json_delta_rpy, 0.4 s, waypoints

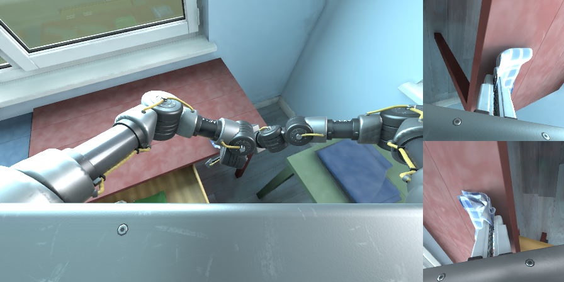R 495 -133 830, 45 38 -81, -76 -32 -57, 4. L 461 -56 831, 59 6 -81, 75 33 57, 4. Base. Head 0 61. Camera 116 1 1509, 48 0 -88, 0 -100 0

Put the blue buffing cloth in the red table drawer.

{"right": {"position": {"x": -0.5, "y": 63.4, "z": 109.2}, "rotation": {"roll": -7.2, "pitch": 15.9, "yaw": -0.7}, "grip": 0.00}, "left": {"position": {"x": 0.1, "y": 62.7, "z": 108.3}, "rotation": {"roll": -6.5, "pitch": 16.0, "yaw": -0.9}, "grip": 0.00}, "head": {"pan": -0.1, "tilt": 0.0}}
